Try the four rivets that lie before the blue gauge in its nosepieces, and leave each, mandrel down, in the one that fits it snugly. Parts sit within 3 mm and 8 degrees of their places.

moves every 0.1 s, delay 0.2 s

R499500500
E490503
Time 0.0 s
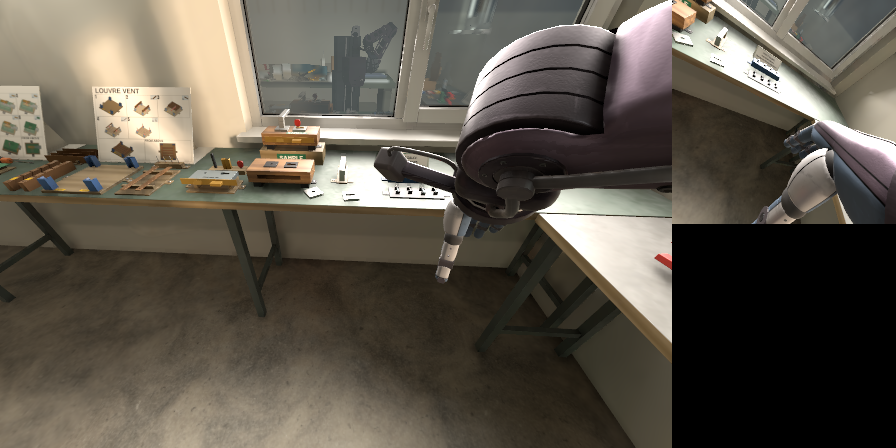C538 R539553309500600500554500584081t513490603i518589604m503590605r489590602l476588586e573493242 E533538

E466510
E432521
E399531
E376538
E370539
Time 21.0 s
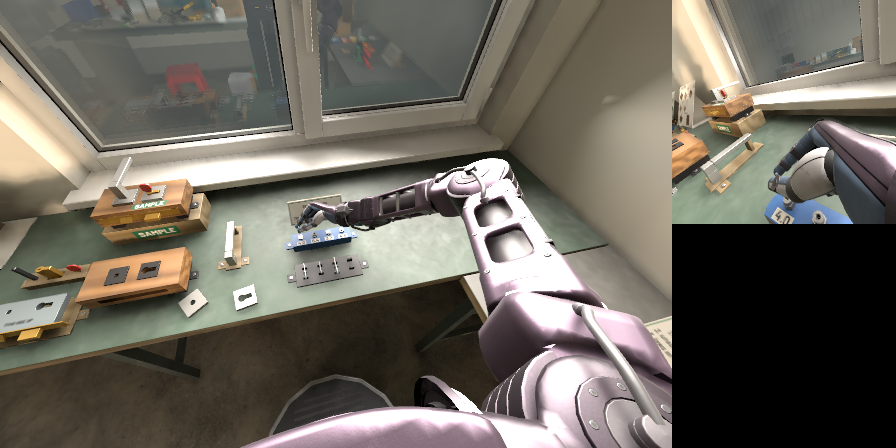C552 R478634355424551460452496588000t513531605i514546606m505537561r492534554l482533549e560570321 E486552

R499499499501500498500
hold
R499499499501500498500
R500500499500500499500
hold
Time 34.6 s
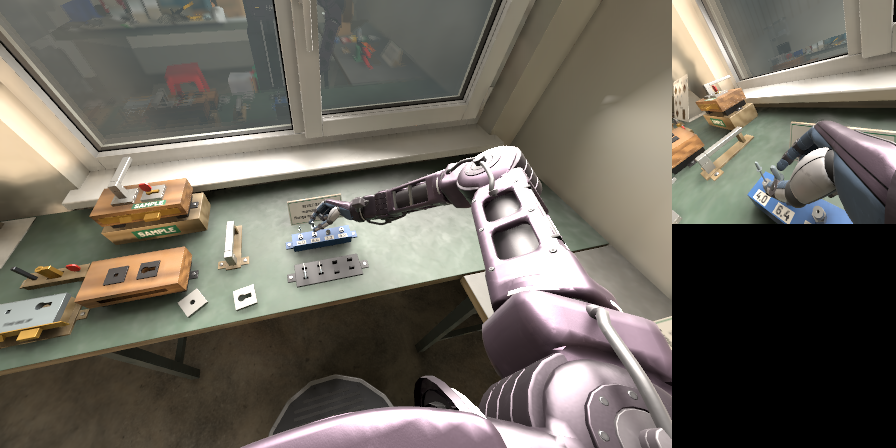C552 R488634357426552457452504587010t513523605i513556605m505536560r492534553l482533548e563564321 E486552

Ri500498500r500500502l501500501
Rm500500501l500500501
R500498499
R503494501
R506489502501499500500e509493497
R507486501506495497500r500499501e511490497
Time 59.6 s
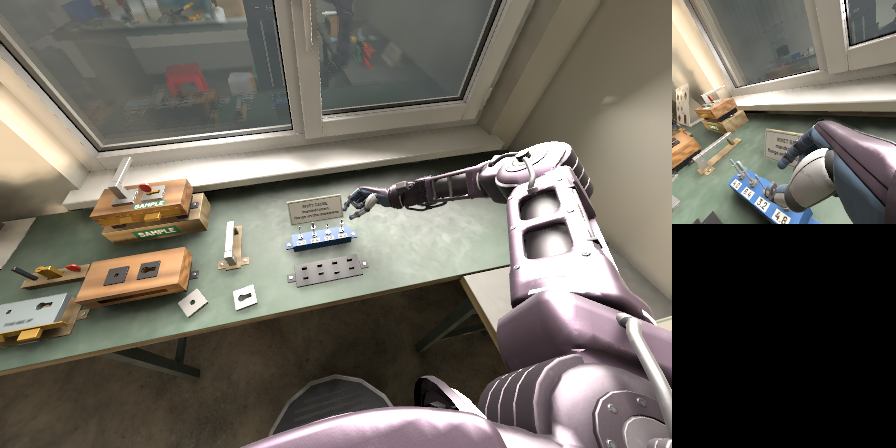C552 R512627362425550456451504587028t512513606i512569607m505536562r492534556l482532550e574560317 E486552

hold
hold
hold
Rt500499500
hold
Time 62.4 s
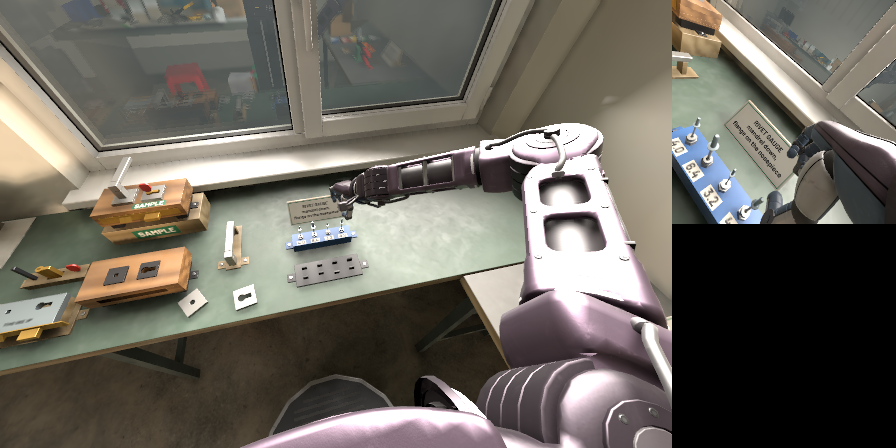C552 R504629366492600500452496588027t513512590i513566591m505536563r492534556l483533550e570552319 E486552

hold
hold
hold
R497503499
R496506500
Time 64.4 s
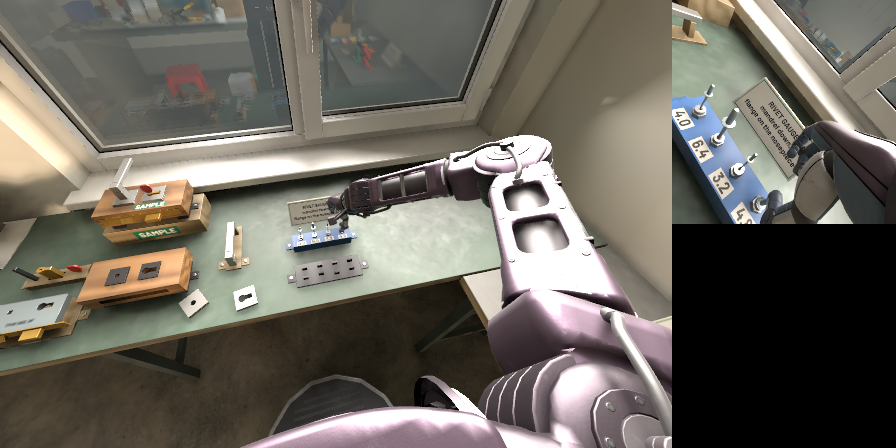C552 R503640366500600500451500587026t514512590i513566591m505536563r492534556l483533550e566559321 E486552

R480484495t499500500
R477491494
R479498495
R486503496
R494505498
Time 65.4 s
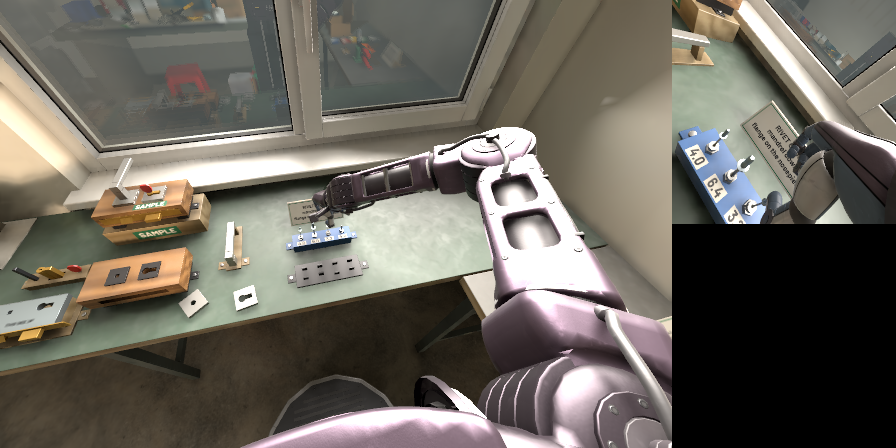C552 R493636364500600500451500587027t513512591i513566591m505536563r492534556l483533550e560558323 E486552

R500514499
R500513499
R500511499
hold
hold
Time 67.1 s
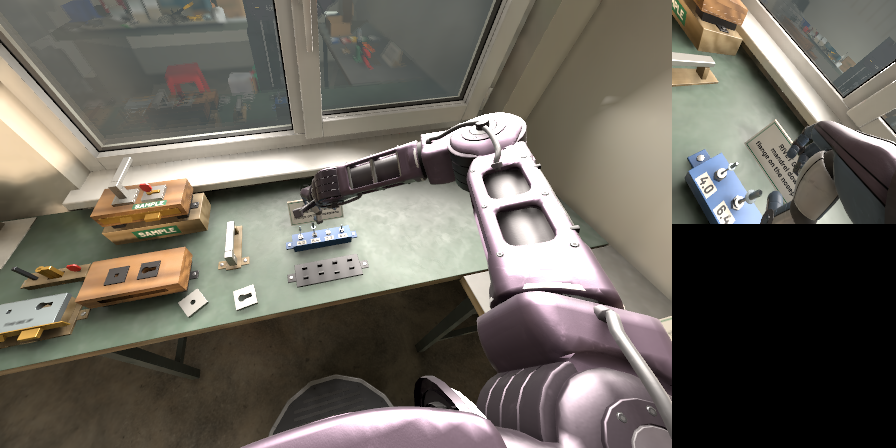C552 R484630362500600500451500587027t513512590i513566591m505536563r492534556l483533550e553554324 E486552

R500507499
R500509499
R500512499
R500515499t500499500
R500516499
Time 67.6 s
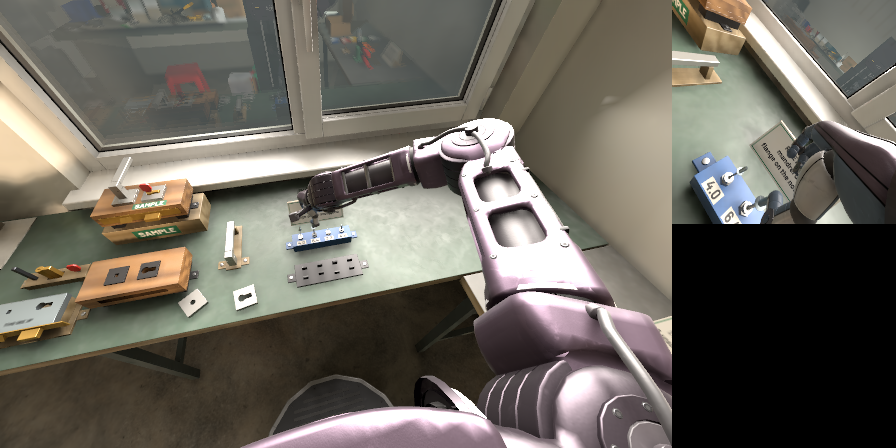C552 R484633362500600500452500587026t513513590i513566591m505536563r492534556l483533550e552557325 E486552

R500514499
R500512498
R499508499
R499503499t501499501
R497492498
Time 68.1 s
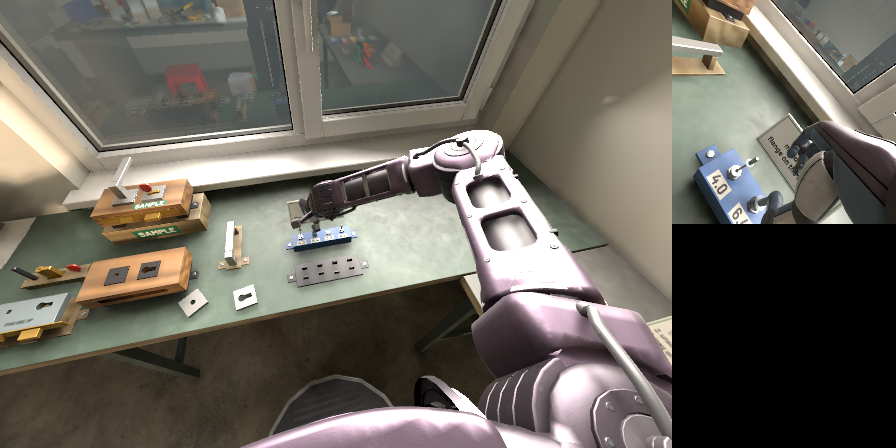C552 R484639362500600500451500587027t513512590i513566591m505536563r492534556l483533550e551560324 E486552

R493482498
R488478498
R483482497
R480492496t499501499
R480498495
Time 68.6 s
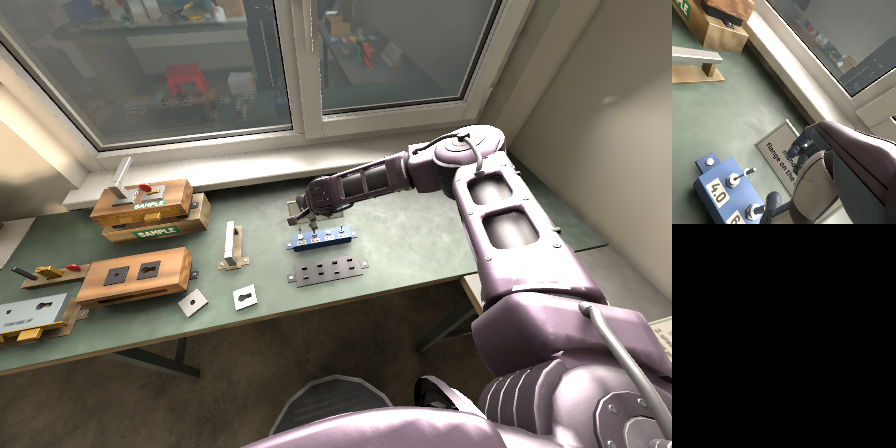C552 R481633362500600500451500587028t514511591i513566591m505536563r492534556l483533550e549556325 E486552

R486503496
R494504498
R498506499
R499507498
R498509497
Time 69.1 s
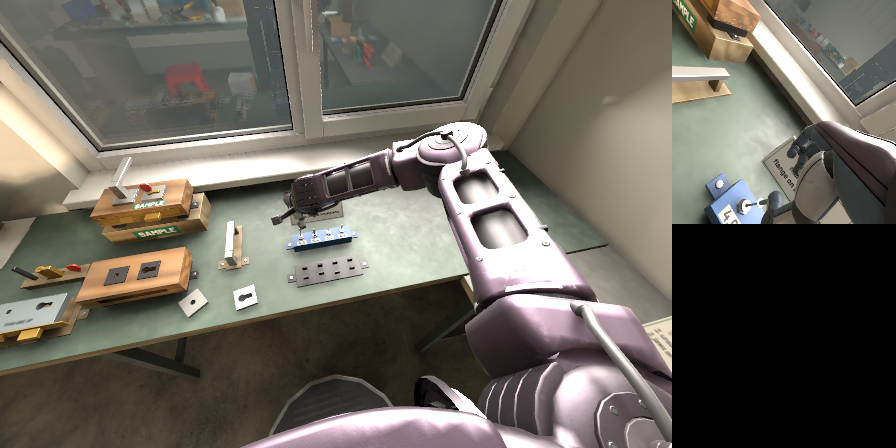C552 R475633361500600500451500587027t513512590i513566591m505536563r492534556l483533550e545558325 E486552

R498510497t501499500
R498513497
R499514498
R500514499
R500512499t501499501
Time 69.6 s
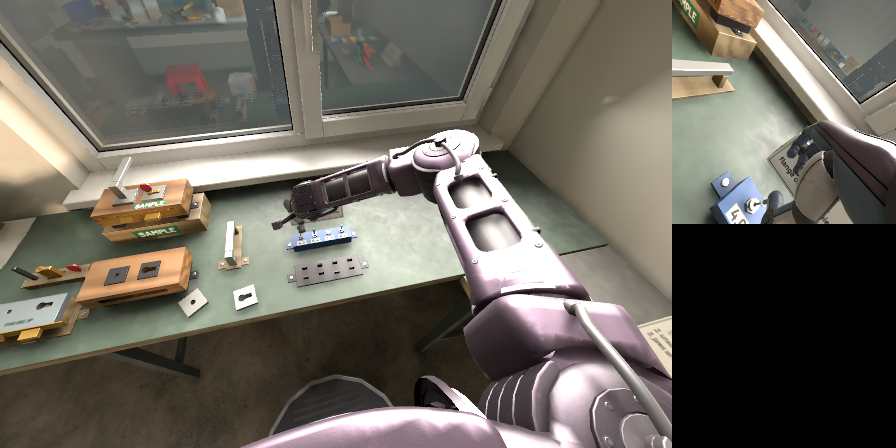C552 R474638360500600500451500587027t513512590i513566591m505536563r492534556l483533550e543561325 E486552

hold
hold
hold
hold
R499488499t499490506i499510508
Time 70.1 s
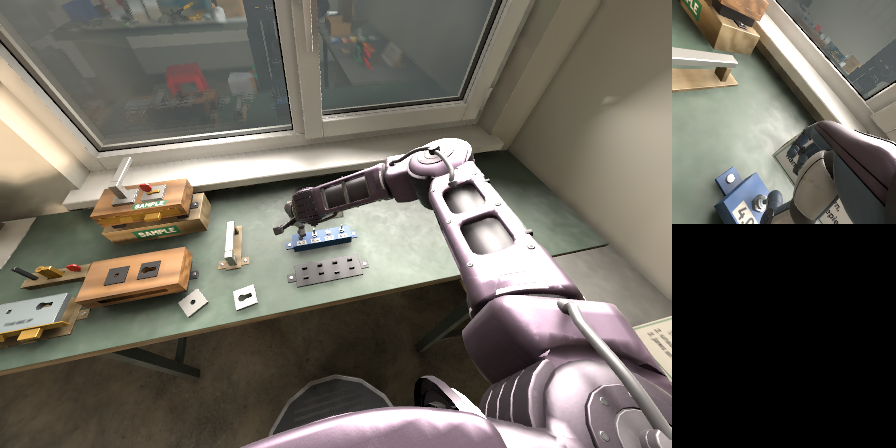C552 R474641360500600500451500587026t513512591i513566591m505536563r492534556l483533550e543563325 E486552

R500474499t499481511i500510510
R505463500t499486510
R512462500t499495505i500504504
R520464500
R526468500e528474496
R526475500e526478495
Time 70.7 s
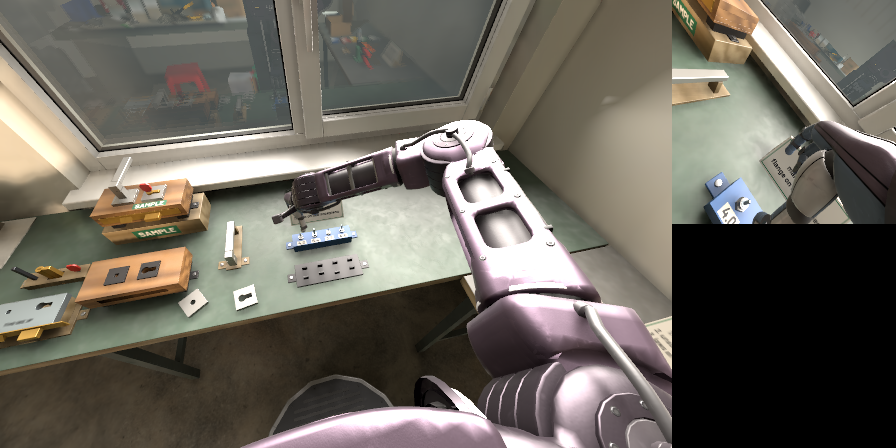C552 R477627360500600500451500587047t512498602i513578601m505536563r492534556l483533550e550553325 E486552

R522481500
R513489500
hold
hold
hold
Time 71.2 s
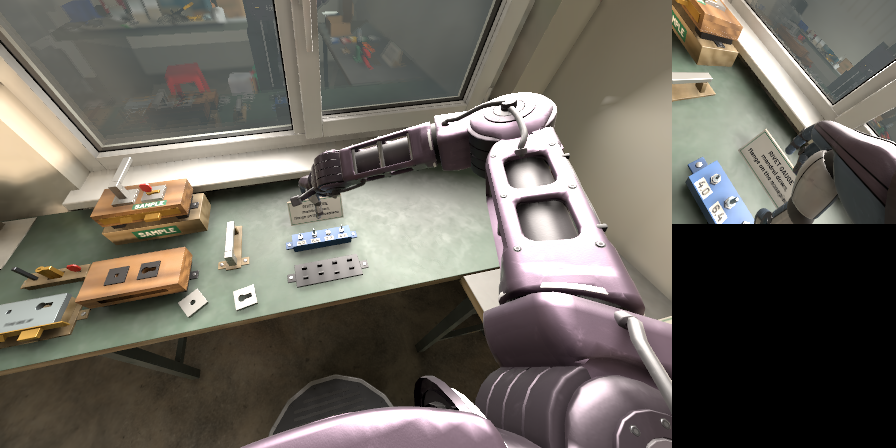C552 R487618361500600500451500587045t512500602i513578602m505536563r492534556l483533550e558546323 E486552

hold
hold
hold
hold
hold
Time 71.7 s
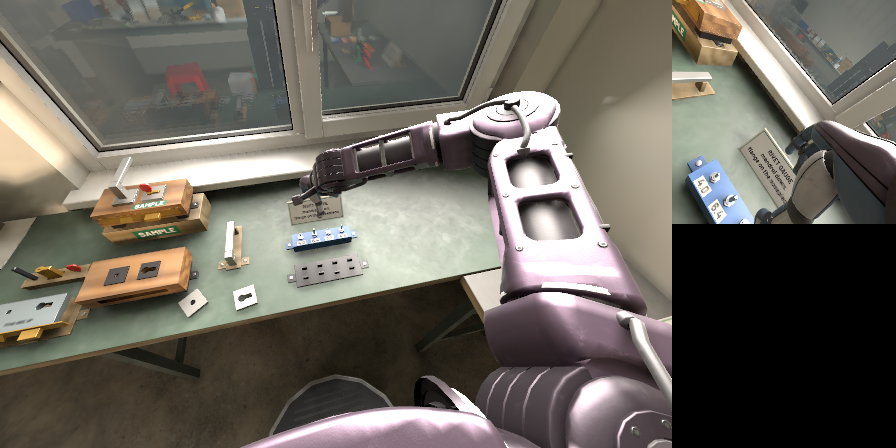C552 R487618361500600500451500587045t512500602i513578602m505536563r492534556l483533550e558546323 E486552

hold
hold
hold
hold
hold
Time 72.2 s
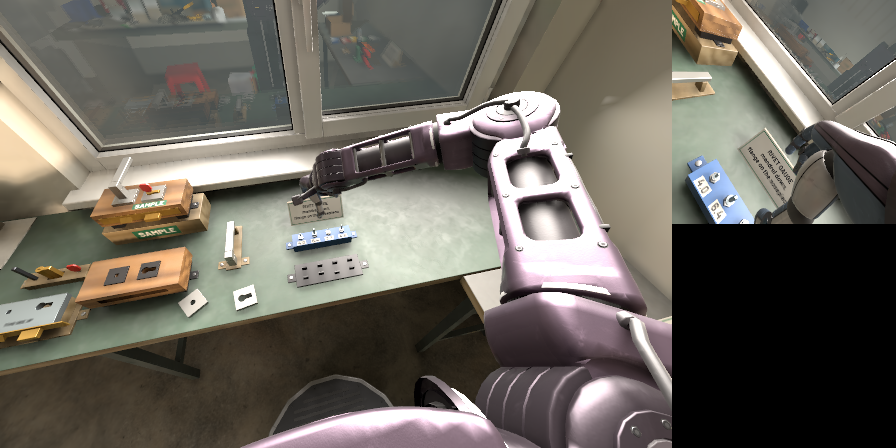C552 R487618361500600500451500587045t512500602i513578602m505536563r492534556l483533550e558546323 E486552

done
